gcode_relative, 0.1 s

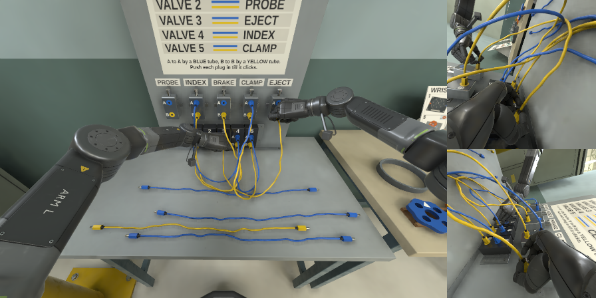R 688 -220 212, 65 17 -74, -2 98 21, 7, tips 17 31 106, 18 62 108, 7 43 74, -10 40 65, -22 39 59. L 683 -3 53, 53 -23 -81, 11 97 -20, 7, tips 18 -32 106, 18 -62 108, 6 -44 72, -10 -41 64, -21 -39 58. Base. Head 0 38. Camera 113 -1 562, 75 0 -66, 0 -100 0

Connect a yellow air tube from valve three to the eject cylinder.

T1 M100 (ring) 0.0 0.0 1.2
T1 M100 (little) 0.9 -0.2 1.0
T2 G91 G1 X0.0 Y0.0 Z0.0 A0.0 B0.0 C0.0 S6.1
T2 M100 (ring) 0.0 0.0 1.7
